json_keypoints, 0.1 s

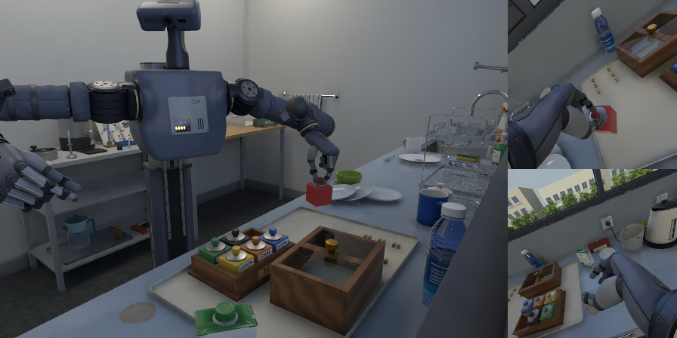R 498 -372 248, 17 80 -57, 98 -21 0, 18, tips 15 24 124, 15 70 126, 6 43 74, -10 40 66, -21 39 60. L 428 268 150, 2 -8 -100, -95 -30 1, 4, tips 15 -33 123, 16 -60 124, 7 -44 63, -10 -42 57, -22 -42 51. Base. Camera 1123 -412 431, -81 53 -26, 54 84 0
{"right": {"points": [477.6, -468.4, 316.7, 479.8, -368.3, 247.9, 516.9, -376.3, 248.0], "thumb": [15.1, 23.7, 124.4], "index": [14.9, 69.9, 125.9], "middle": [6.2, 43.4, 74.1], "ring": [-9.8, 40.3, 66.2], "little": [-21.0, 38.8, 59.7]}, "left": {"points": [425.9, 277.7, 269.3, 416.3, 264.4, 149.8, 439.4, 271.8, 149.6], "thumb": [15.4, -33.1, 123.1], "index": [16.2, -60.4, 124.4], "middle": [6.8, -44.3, 63.3], "ring": [-9.6, -41.5, 56.5], "little": [-21.9, -41.8, 51.2]}, "base": [0.0, 0.0, 0.000]}

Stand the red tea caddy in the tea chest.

{"right": {"points": [477.4, -468.5, 316.8, 480.0, -368.4, 248.0, 516.4, -376.3, 248.1], "thumb": [14.9, 23.8, 124.4], "index": [14.7, 69.4, 125.8], "middle": [6.2, 43.4, 73.6], "ring": [-9.9, 39.9, 65.5], "little": [-20.7, 38.8, 59.8]}, "left": {"points": [431.4, 256.0, 277.1, 421.4, 244.8, 157.6, 441.3, 245.9, 157.5], "thumb": [17.1, -46.2, 119.0], "index": [18.0, -47.6, 120.0], "middle": [6.8, -45.3, 62.3], "ring": [-10.6, -42.5, 55.5], "little": [-21.3, -41.0, 51.9]}}
